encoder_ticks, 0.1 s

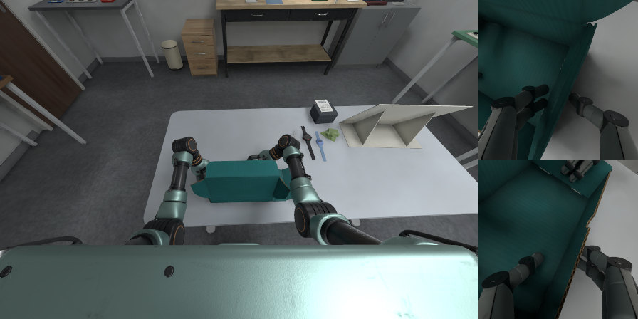R joints 23 -3 63 36 -91 -36, 514 -62 28, -9 63 -77, 82 49 30, 44, tips 0 -31 145, 12 30 146, -12 31 147. L joints 14 -4 83 18 -109 -65, 443 127 36, -22 -36 -91, -37 89 -26, 30, tips 0 24 145, 12 -22 146, -12 -23 146. Torso joints 743. Base. Head 0 57. Camera 118 1 741, 54 0 -84, 0 -100 0
2310,2011,2767,2460,1010,1641,44,0,-31,145,12,30,146,-12,31,147,2210,2001,2990,2255,809,1311,30,0,24,145,12,-22,146,-12,-23,146,743,0,0,2048,2047,2700

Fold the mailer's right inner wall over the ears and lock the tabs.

2303,2011,2750,2455,1033,1617,51,0,-42,147,12,24,145,-12,31,146,2167,1956,3071,2144,837,1339,40,0,29,147,12,-24,147,-12,-27,148,742,0,0,2048,2047,2700
